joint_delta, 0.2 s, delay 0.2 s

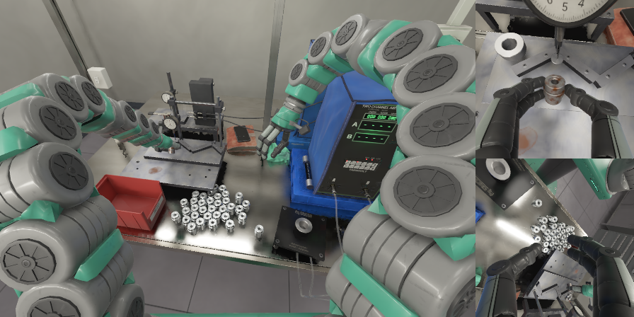R joints -23 7 19 17 -9 34 -114, 516 -100 1070, -30 40 -87, -50 71 50, 39, tips 0 -29 146, 12 27 147, -12 27 147. L joints 5 11 11 26 -3 3 65, 753 299 897, 61 -8 -79, -11 -99 1, 26, tips 0 22 145, 12 -20 146, -12 -21 147. Camera 33 0 1497, 73 0 -68, 0 -100 0

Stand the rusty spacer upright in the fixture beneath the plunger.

R500500500500500500500499t500500500i500499500m500500500 L500503484497517504521485t500477491i500518493m500518494
